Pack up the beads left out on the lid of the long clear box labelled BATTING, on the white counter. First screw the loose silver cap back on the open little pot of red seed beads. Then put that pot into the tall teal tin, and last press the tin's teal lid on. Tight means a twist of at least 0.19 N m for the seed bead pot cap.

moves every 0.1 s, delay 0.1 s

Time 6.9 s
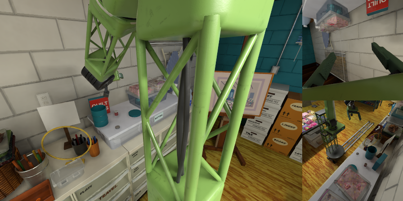C525 R444547429489533594403517483104e510467290

hold
B500500496
B500500484
B500500469
B500500455
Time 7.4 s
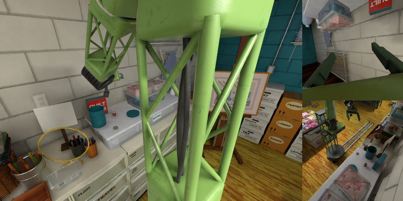C525 R444547429489533594403517483104e510467290

B500500444
B500500435
B500500430
B500500429
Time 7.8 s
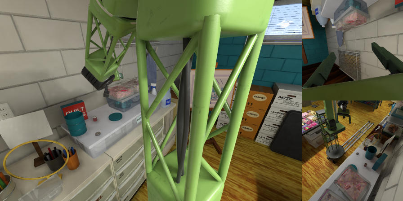C525 R444547429489533594403517483104e510467290

B500500432
B500500438
B500500447
B500500459
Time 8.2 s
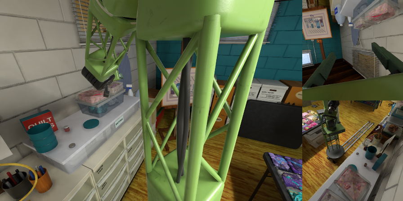C526 R444547429489533594403517483104e510467290

B500500473
B500500488
hold
hold
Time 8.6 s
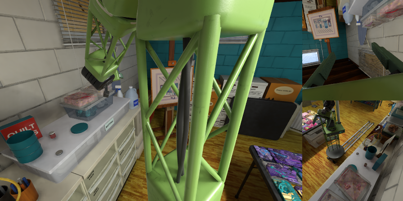C526 R444547429489533594403517483104e510467290

hold
hold
R489508500498501498460
R477517500495502497460
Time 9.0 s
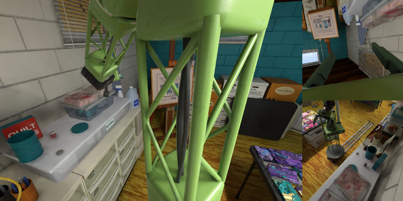C525 R443547429490533594403517483104e510467290

R465527501491504495460
R459532499488505493460
R454536498486505492469
R453537498485505492500
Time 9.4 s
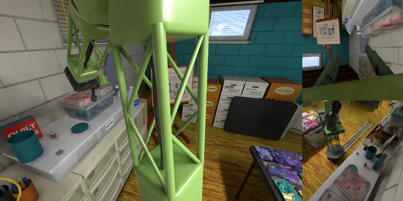C525 R428559429499547588404524486060e499468300

R454537498483505493500
R453537497481505494500
R452537496479504495500
R452538495478503497500
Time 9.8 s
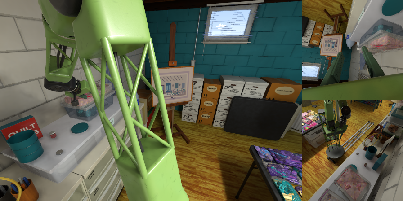C526 R407575427511568573406531486050e479473315

R452538495477502499500
R451537494476501500500
R451535494475499502500
R452534493475498504500
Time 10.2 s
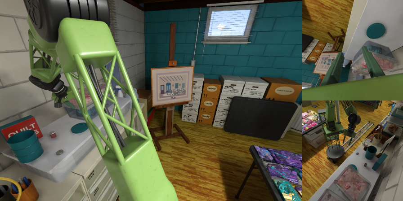C526 R385592424515588545406527478050e459482329

R453532494475497506500
R455530494476496508500
R463524495480496508500
R472518496485497507500
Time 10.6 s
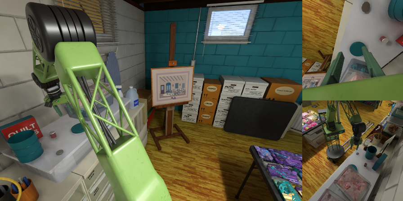C526 R365605421505599511406509467050e443494344

R485509497491498505500
R496503500
hold
hold
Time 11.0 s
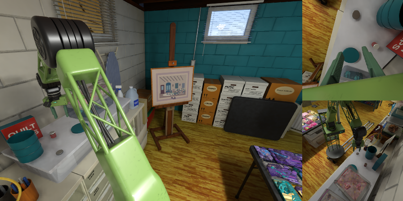C525 R359609421500600500407500464050e439499351

hold
hold
hold
R501500500
hold
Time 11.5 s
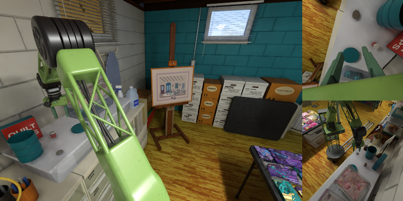C526 R359609421500600500407500464050e439499351

hold
hold
R499510490500497500500
R498520479500493500500
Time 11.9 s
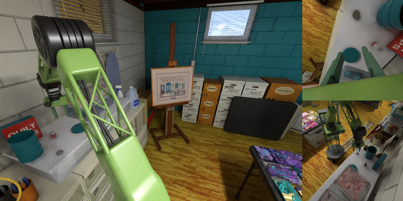C526 R360609421500600500407500464050e439498351

R497531469500489500500
R498538464500486500500
R498541464500487500500
R498541469500489500500
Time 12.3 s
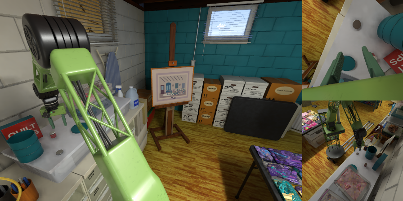C526 R359621408500600500413500450050e436498347

R498541476500492500500
R498539481500494500500
R499534485500496500500
R500528489500497500500
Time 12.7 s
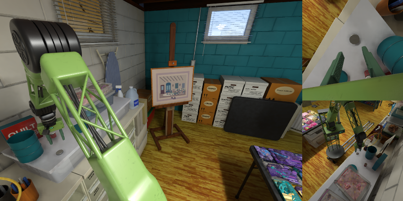C526 R358639397500600500421500439050e430501345

R500517494
hold
R500499500
hold
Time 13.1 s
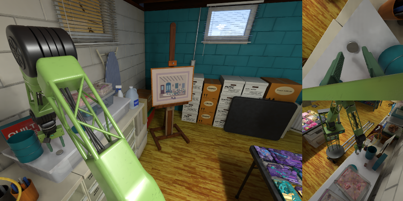C526 R358647394500600500423500437050e426504346

hold
hold
hold
R499500500
hold
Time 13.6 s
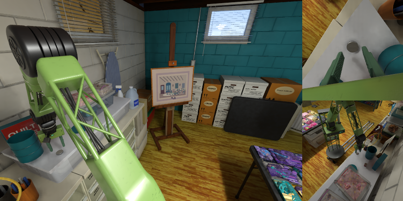C526 R358647394500600500422500437050e426504346

hold
hold
R500509500
R500517499
R500521500
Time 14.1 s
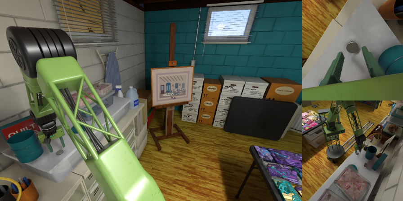C525 R358650394500600500422500437050e426504347

R500519499
R500516500
R500512500
R501507500
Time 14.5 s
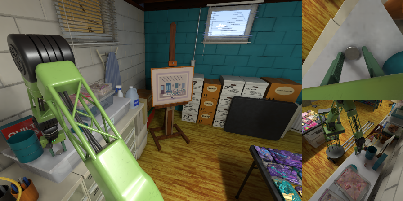C525 R358657394500600500422500437050e422508349

hold
R500506500500500500490
R500506500500500500490
R500506500500500500490
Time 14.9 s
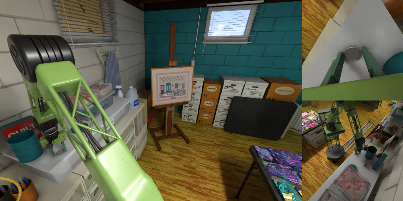C525 R357657394500600500422500437045e421508349

R500504500500500500460
hold
hold
hold
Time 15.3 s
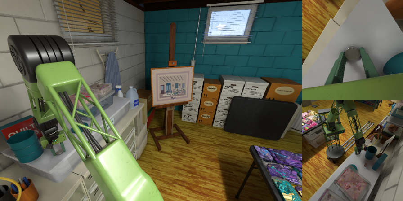C525 R358658394500600500423500437038e421509349

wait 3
R500489500
R498473501
R494459506
R486458515500501500500
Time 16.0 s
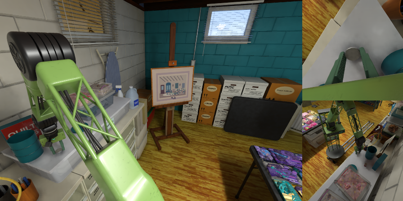C526 R357652394500600500423500437038e424506348

R475472527
R466487536
R462497541500501500500
R462499542
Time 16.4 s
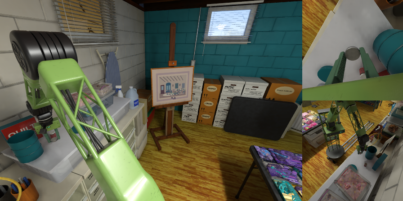C525 R347639404500600500422500437038e423508350

R462499541501502500500
R462499540
R468499534
R476499527500501501500
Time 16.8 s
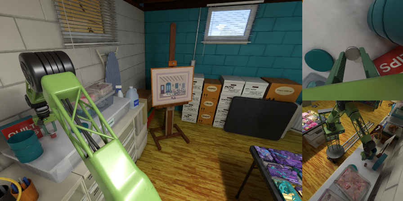C526 R331638422501600500421501439038e413522360

R487500515
hold
hold
hold
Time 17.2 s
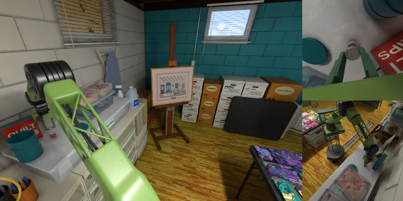C526 R324638429500600500420500440037e408529365

hold
hold
R499509500
R499519500
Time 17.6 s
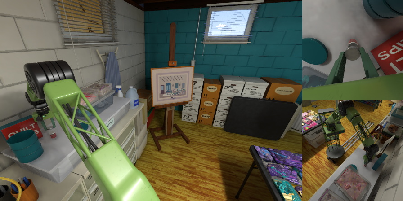C525 R324638429500600500420500440037e409529365

R499521500
R500516499
R500513499
R499512500500502500500
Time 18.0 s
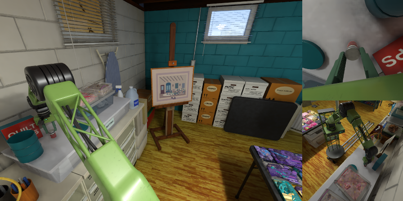C525 R324646429500600500420500440037e406532366

R500507500500512500500
R500507500500523500500
R500507500500533500500
R500507500500538500500
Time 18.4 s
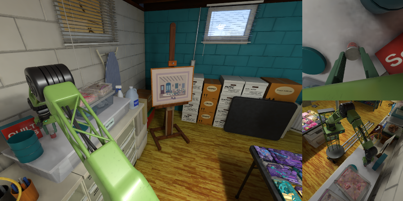C525 R324648429500600500411500455038e406532367

R499507500499540500500
R499507500499541500500
R499507500500541500500
R499506500500541500500
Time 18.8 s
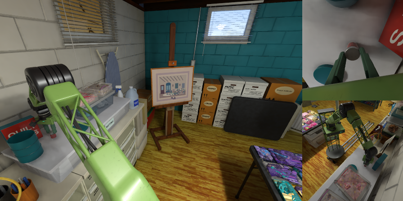C525 R324648429500600500401500512038e406532367

R499506500500541500500
R499506500500541500500
R499506500500541500500
R499506500500541500500
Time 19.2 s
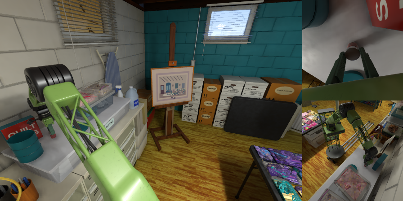C525 R324648429500600500426500567038e406532367

R499506500500541501500
R499506500500540501500
R499506501500540500500
R499506501500541500500
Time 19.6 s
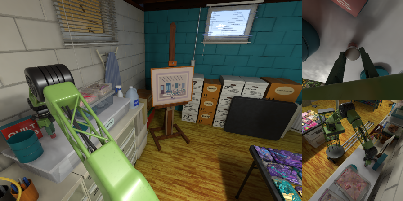C525 R324648429500600500478500598038e406532367

R499506501500541500500
R499505501500541500500
R499505501500541500500
R500505500500541500500
